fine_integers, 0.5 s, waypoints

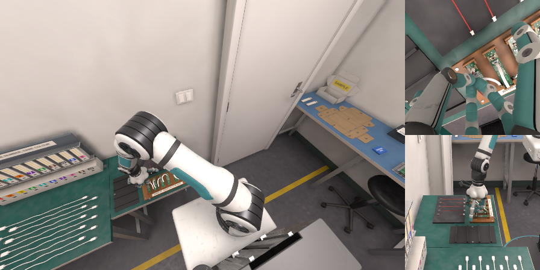R 468 351 860, 7 -3 -100, -100 -5 -7, 0, tips 0 -6 142, 89 -29 145, 6 6 143, -6 5 143, -90 -30 145. Base. Camera 12 159 1731, 58 -26 -77, -40 -92 0
46839,35067,86016,-22524,21439,-1155,0,0,-641,14229,8872,-2903,14491,644,585,14349,-591,493,14348,-9013,-2961,14505,0,0,0

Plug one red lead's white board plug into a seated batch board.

46496,35237,85806,-22324,21415,-1271,28,0,-509,14153,8946,-2907,14496,303,441,14179,-279,353,14184,-8977,-2958,14522,-3,-21,1
